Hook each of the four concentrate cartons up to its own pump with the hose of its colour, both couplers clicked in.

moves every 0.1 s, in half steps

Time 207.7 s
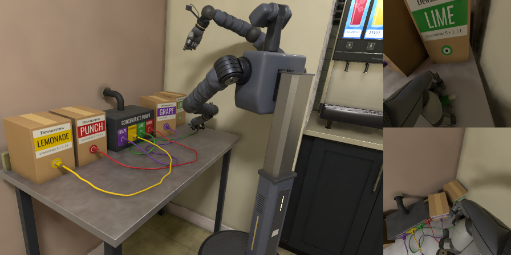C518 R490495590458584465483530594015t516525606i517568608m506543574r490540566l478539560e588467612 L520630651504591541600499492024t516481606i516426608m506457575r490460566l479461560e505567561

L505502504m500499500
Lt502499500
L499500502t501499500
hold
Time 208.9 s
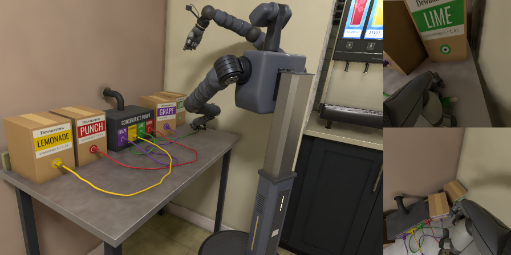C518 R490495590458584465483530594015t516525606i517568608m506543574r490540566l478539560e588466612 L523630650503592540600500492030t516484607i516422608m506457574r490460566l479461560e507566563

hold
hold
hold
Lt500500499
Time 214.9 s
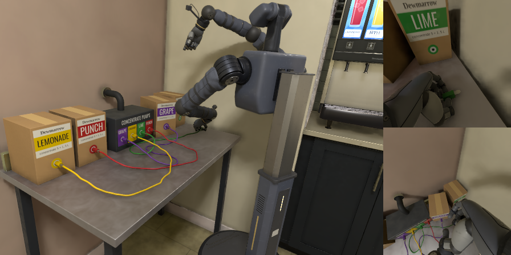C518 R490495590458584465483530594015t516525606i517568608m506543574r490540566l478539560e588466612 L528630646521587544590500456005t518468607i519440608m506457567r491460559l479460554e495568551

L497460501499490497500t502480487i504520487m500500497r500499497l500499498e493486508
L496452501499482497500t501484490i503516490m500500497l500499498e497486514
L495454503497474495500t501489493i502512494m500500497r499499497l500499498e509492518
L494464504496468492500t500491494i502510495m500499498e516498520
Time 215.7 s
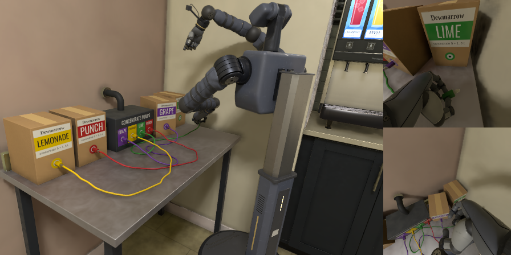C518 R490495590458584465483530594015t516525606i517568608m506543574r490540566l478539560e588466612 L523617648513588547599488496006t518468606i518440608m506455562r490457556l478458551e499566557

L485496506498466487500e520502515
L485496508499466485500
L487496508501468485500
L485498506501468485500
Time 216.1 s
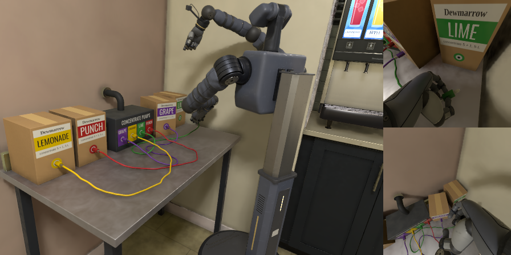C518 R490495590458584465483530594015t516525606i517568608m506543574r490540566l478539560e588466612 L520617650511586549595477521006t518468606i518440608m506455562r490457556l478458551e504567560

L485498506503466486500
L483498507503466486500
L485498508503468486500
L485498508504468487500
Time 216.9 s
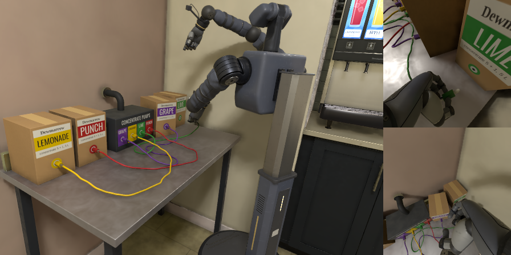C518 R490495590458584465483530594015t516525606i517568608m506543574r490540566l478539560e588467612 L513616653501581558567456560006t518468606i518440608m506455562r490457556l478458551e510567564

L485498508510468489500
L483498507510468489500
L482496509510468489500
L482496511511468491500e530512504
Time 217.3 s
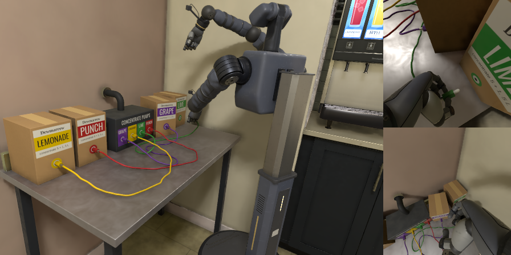C518 R490495590458584465483530594015t516525606i517568608m506543574r490540566l478539560e588466612 L509615655494577563549447569006t518468606i518440608m506455562r490457556l478458551e512566565

L479498512511474493500e539516505
L482502509506480494500t500490495i503512493m500500501e530510504
L487500506t499491495e515502505
L495498503502496501500e506500502
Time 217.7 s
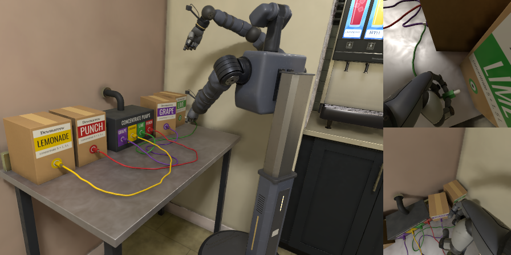C518 R490495590458584465483530594015t516525606i517568608m506543574r490540566l478539560e588467612 L505615657488574566536442573006t518468606i520439609m506455563r490457556l478458551e518568566

Li500511493e503500499
Lt501491495
hold
hold
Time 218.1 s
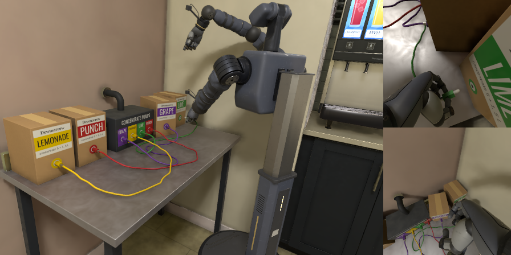C518 R490495590458584465483530594015t516525606i517568608m506543574r490540566l478539560e588466612 L505615657487574566536441573006t518468606i518439608m506455563r490457556l478458551e518568566

L500500500
hold
hold
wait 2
L490504505497506497500
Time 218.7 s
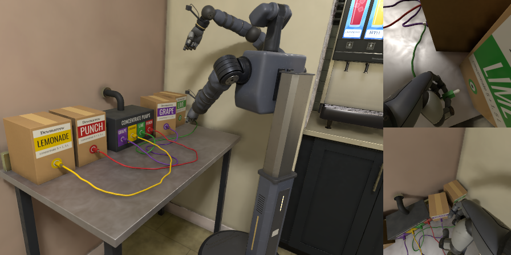C518 R490495590458584465483530594015t516525606i517568608m506543574r490540566l478539560e588466612 L505615657488574566536441572006t518468606i518439608m506455563r490457556l478458551e518568566

L480508510492512493500e483478513
L473510512492514493500e475470517
L473510512492512493500e477466518
L475506511495508496500e484472516
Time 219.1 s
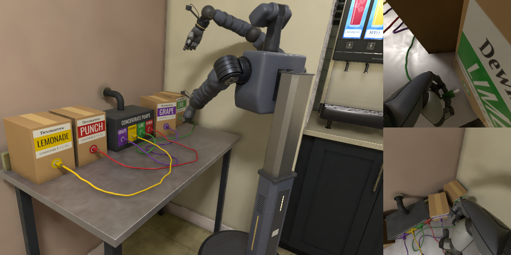C518 R490495590458584465483530594015t516525606i517568608m506543574r490540566l478539560e588466612 L499617660497578562540444572006t518468606i518439608m506455563r490457556l478458551e514563569

L482500509t500490495i502513493e490480511
L490498505t500491496i502511494e494486506
Le494490504
hold
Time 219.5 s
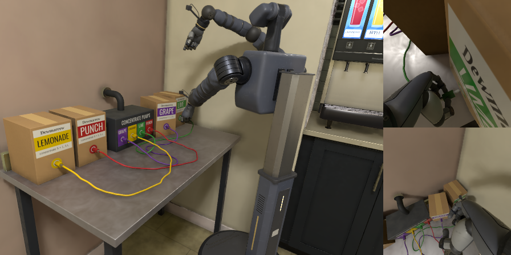C518 R490495590458584465482530594015t516525606i517568608m506543574r490540566l478539560e588466612 L497617661498578562541444572006t517468606i518439608m506455563r490457556l478458551e512559571

hold
hold
L495502503
L490502505
L489500509e494482511
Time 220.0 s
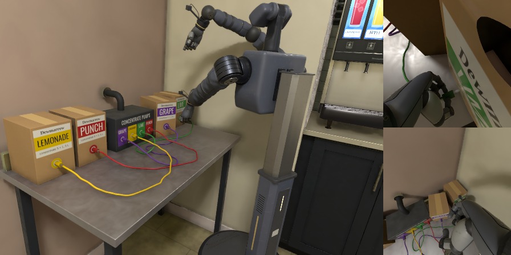C518 R490495590458584465483530594015t516525606i517568608m506543574r490540566l478539560e588466612 L496617662498578562541444572006t517468606i518439608m506455563r490457556l478458551e512558572

L489498509e494478513
L487498506e497482514
L487498508t501489494i503514492e501482511
L487500506t502487493i503516490
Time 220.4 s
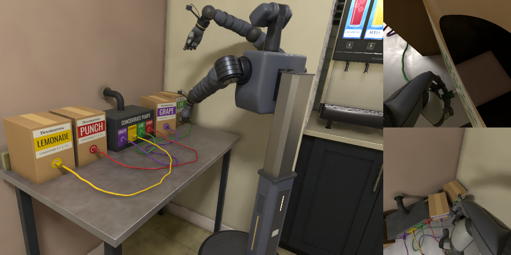C518 R491495590458584465483530594015t516525606i517568608m506543574r490540566l478539560e588466612 L495617663498578562541444572006t516468606i518439608m506455563r490457556l478458551e512554574

Lt503485491i504518488
Lt503482490i502520487
Lt504480488i502521485
Lt505479488i504522484
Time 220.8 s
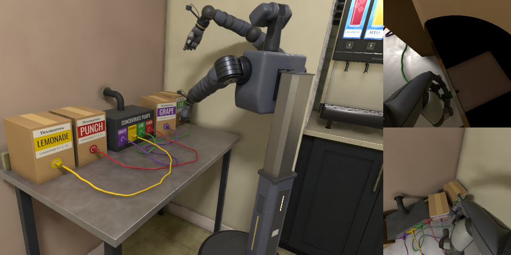C518 R490495590458584465483530594015t516525606i517568608m506543574r490540566l478539560e588466612 L494617663498578562541444572006t516467606i519439608m506455563r490457556l478458551e512554574

Lt504481489i503520486
L498500499t502491496i501510495
L501500498t500501500i501500500
Lt500502500i500498500
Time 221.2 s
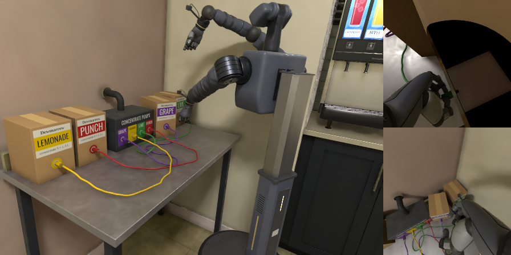C518 R490495590458584465483530594015t516525606i517568608m506543574r490540566l478539560e588466612 L493617663498578562541444572006t516467606i519439609m506455563r490457556l478458551e512554574

Lt500503500i500497500
hold
L502500501
L508498496501496503500i500499500m500501502r500501501l500501501e492502497
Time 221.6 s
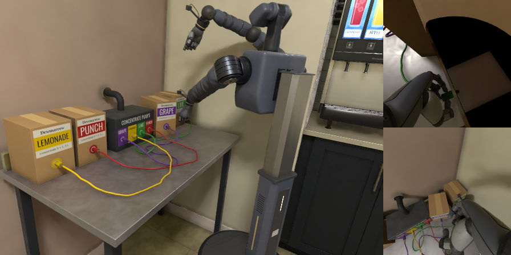C518 R490495590458584465483530594015t516525606i517568608m506543574r490540566l478539560e588466612 L494617663498578562541444572010t516471606i519436609m506455563r490457556l478458551e512554574

L518498491504492508500t502499500i499503499m500502511r500503507l501503508e489510490
L527498490505490510500t502495500i500506499r500502510l501503509e509528486
L525498487505488510500i499501499r500501508e535548484
L514498490504490506500e536542487
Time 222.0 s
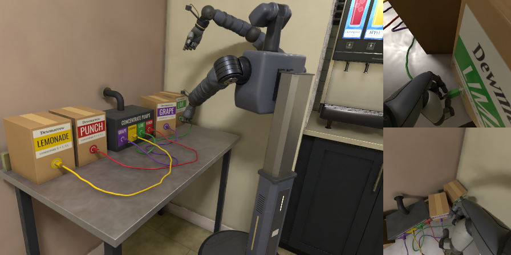C518 R490495590458584465483530594015t516525606i517568608m506543574r490540566l478539560e588466612 L498617661488576564539444573005t517467606i518439608m506457573r490460565l479461559e514560571

L504498495501494503500t501497498i501506497r499500500l500499500
L496500501t501489493i503515492m500500497r500500497l500499498
L490500505t500499501i501503501m500500501r500500501l500499500
L483500511t499503502i499498503r500500501l500500501e494480513
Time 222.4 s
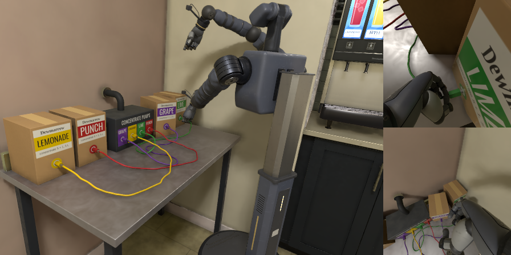C518 R490495590458584465483530594015t516525606i517568608m506543574r490540566l478539560e588466612 L497616661486576564537444574000t518460603i520448603m506457572r490460565l479460558e516562571

L477500513t501496499i501504500m500499500r500500499l500500499e492474516
L470500513t503486492i503512494m500500497r500500497l500500497e493476515
L472502514t503481487i503516490r500500497l501500497e494478513
Lt502486492i502512494m500500497r500500497l501499498e495484509
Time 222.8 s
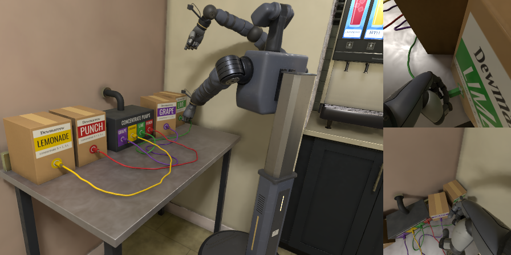C518 R492494589458584465482530594015t516525606i517568608m506543574r490540566l478539560e588466612 L497616662486575564538444574000t518459603i520448604m506456572r490460563l478460557e515558573

Lt502486493i502513494m500500497r500500497l501499498
Lt502486492m500500497l500500498
Lt503485491i503514492m500500497r500500497l500500498
Lt503484490i503515491m500500497
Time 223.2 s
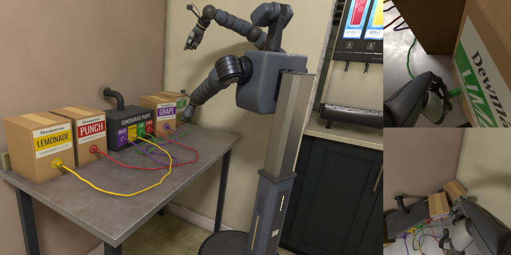C518 R491495589458584465482530594015t516525606i517568608m506543574r490540566l478539560e588466612 L496615662486575564538444574000t518459603i520448604m507456568r490460560l479460554e514558573

L487504506t502488493i502511494m500500499r500500499
L498502499t501499500i500499500m500500502r500500502l500500502
L503500499t500513503i498486503m500500505r500500506l501502503
L503500499t499515503i497483503m500500504l500501505
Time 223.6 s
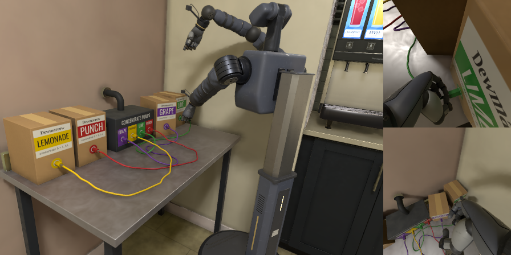C518 R490495590458584465482530594015t516525606i517568608m506543574r490540566l478539560e588466612 L496615662486575564538444574000t518461604i519445605m507456569r490460562l479460555e514559572

L505498498t499514503i497485503
Li499493501m500500504r500500502l500500502
L505494498t500502500i500498500l500500501
L503490497i500501500e501508496
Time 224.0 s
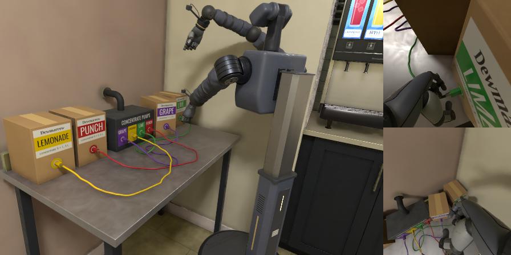C518 R490495590458584465482530594015t516525606i517568608m506543574r490540566l478539560e588466612 L497615662486575564538444574016t517474607i517431608m507457573r490460565l478461559e514559572

L506476494500504500500i500501500e491510490
L516462491500514500500e476510483
L534450480506516496500
L555444468511514491500
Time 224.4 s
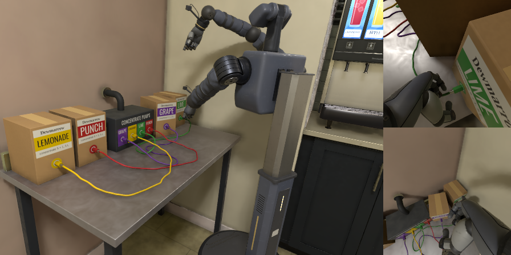C518 R490495590458584465483530594015t516525606i517568608m506543574r490540566l478539560e588467612 L501607659492574566542442570016t517475606i517431608m507456574r490460566l478461559e510563567

L558450467516508491500e495542460
L549464472516500491500e517542468
L530480485e521530482
L512492496503498497500e512512496
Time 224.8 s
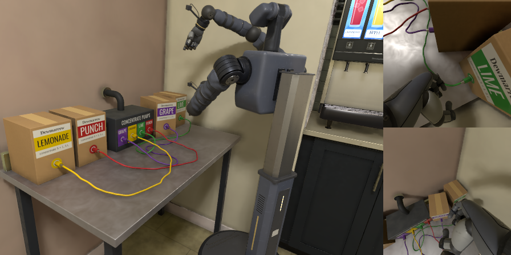C518 R490495589458584465483530594015t516525606i517568608m506543574r490540566l478539560e588466612 L512598654498568573540433563016t517475606i517431608m507456574r490460566l478461559e511571561

hold
hold
hold
hold
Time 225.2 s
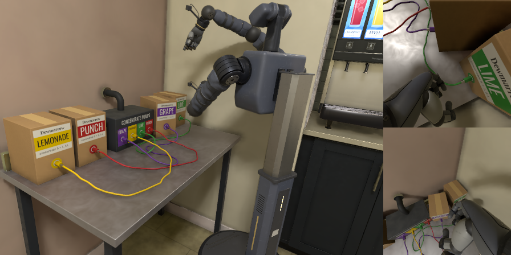C518 R490495590458584465483530594015t516525606i517568608m506543574r490540566l478539560e588466612 L512598654498568573540433563016t517475606i517431608m507456574r490460566l478461559e511571560

hold
hold
hold
hold
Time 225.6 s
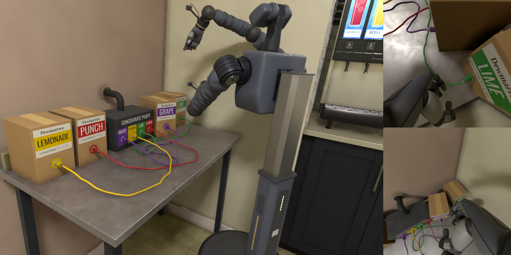C518 R490495590458584465483530594015t516525606i517568608m506543574r490540566l478539560e588466612 L512598654498568573540433563016t517475606i517431608m507456574r490460566l478461559e511571560

hold
hold
hold
hold
